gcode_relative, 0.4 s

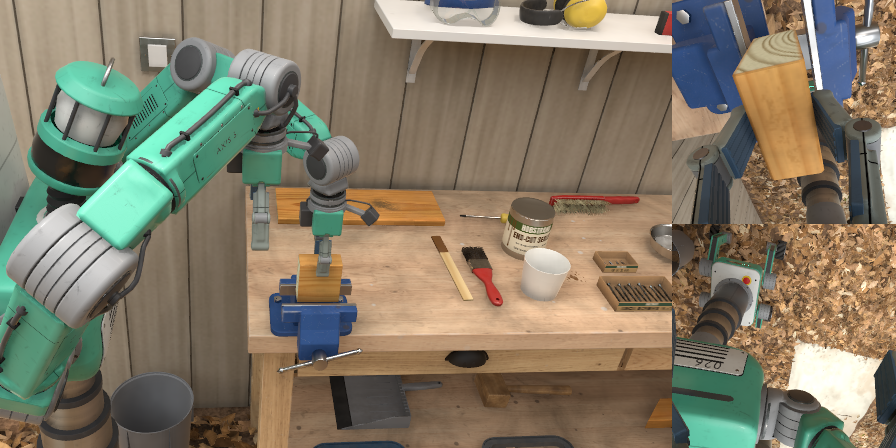R 355 -189 412, 0 0 -100, 0 -100 0, 116. L 484 7 200, 0 0 -100, 0 -100 0, 38. Base. Camera 314 -1051 964, 15 83 -53, 99 -12 9

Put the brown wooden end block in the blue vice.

T2 G91 G1 X0.3 Y-0.2 Z-44.1 A0.0 B0.0 C0.0 S0.0
